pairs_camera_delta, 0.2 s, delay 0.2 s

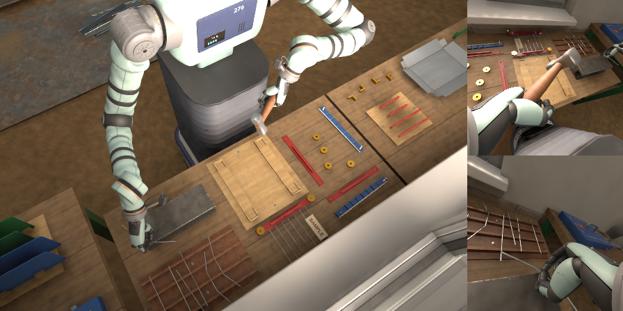R -245 254 918, 20 47 86, -22 88 -43, 0, tips 15 33 90, 16 43 92, 5 38 53. L 76 -171 978, -83 15 53, -34 -89 -29, 0, tips 30 -55 85, 17 -35 55, 5 -34 54. Base. Camera 1001, 0 -43 -90

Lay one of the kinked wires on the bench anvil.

R: position x=+1 y=+3 z=+7 rotation rx=-0.3 ry=+0.7 rz=-1.0 thumb thumb_x=+3 thumb_y=+18 thumb_z=-12 index index_x=+4 index_y=-17 index_z=-13 middle middle_x=+0 middle_y=+0 middle_z=+0 | L: position x=+0 y=+0 z=-1 rotation rx=-0.5 ry=+0.0 rz=+0.0 thumb thumb_x=-1 thumb_y=-2 thumb_z=-1 index index_x=+2 index_y=-5 index_z=-8 middle middle_x=+1 middle_y=+0 middle_z=-1 | base forward=+0 left=+0 turn_left=+0.0
